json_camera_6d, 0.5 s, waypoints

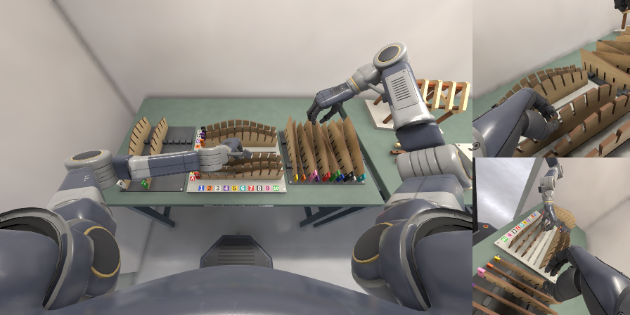R 311 -140 598, 0 54 84, -100 0 0, 16, tips 15 32 124, 24 62 125, 6 63 125, -9 40 66, -22 39 59. L 17 -9 682, 32 44 84, -10 90 -43, 1, tips 15 -39 124, 21 -55 126, 4 -54 125, -13 -51 122, -27 -51 110. Base. Head 0 57. Camera 664, 0 -54 -84
{"right": {"position": [0.311, -0.140, 0.598], "rotation": [-0.002, 0.844, -0.536, -1.000, -0.001, 0.001], "gripper": 0.016, "thumb": [0.015, 0.032, 0.124], "index": [0.024, 0.062, 0.125], "middle": [0.006, 0.063, 0.125], "ring": [-0.009, 0.040, 0.066], "little": [-0.022, 0.039, 0.059]}, "left": {"position": [0.017, -0.009, 0.682], "rotation": [0.940, -0.051, -0.337, -0.105, 0.898, -0.428], "gripper": 0.001, "thumb": [0.015, -0.039, 0.124], "index": [0.021, -0.055, 0.126], "middle": [0.004, -0.054, 0.125], "ring": [-0.013, -0.051, 0.122], "little": [-0.027, -0.051, 0.110]}, "base": [0.000, 0.000, 0.000], "head": [0.001, 1.000]}

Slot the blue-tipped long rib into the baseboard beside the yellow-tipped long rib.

{"right": {"position": [0.311, -0.140, 0.598], "rotation": [-0.002, 0.844, -0.536, -1.000, -0.002, 0.001], "gripper": 0.016, "thumb": [0.015, 0.031, 0.124], "index": [0.024, 0.062, 0.125], "middle": [0.006, 0.062, 0.125], "ring": [-0.009, 0.040, 0.066], "little": [-0.021, 0.039, 0.060]}, "left": {"position": [0.014, -0.002, 0.690], "rotation": [0.929, -0.069, -0.364, -0.100, 0.899, -0.426], "gripper": 0.000, "thumb": [0.015, -0.058, 0.117], "index": [0.020, -0.042, 0.121], "middle": [0.004, -0.051, 0.124], "ring": [-0.012, -0.046, 0.120], "little": [-0.027, -0.051, 0.110]}, "base": [0.000, 0.000, 0.000], "head": [0.001, 0.999]}
